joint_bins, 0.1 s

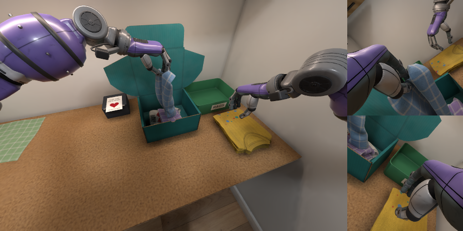R joints 101 73 -64 122 70 -65 31, 501 -240 162, 1 1 -100, 94 34 1, 32, tips 15 23 124, 21 71 125, 4 70 125, -13 71 122. L joints 118 43 -74 89 116 -50 -35, 585 37 266, 15 -36 -92, -26 88 -39, 0, tips 16 -42 123, 21 -56 125, 4 -57 125, -12 -51 122. Torso joints 362. Base. Head 0 46. Camera 187 0 462, 70 0 -72, 0 -100 0

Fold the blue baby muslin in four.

128 128 128 128 128 128 128 84 128 128 128 128 128 128 128 128 128 128 128 128 130 122 130 124 128 128 131 0 128 128 128 128 128 128 128 128 128 128 128 128 128 128 128 128 128 128
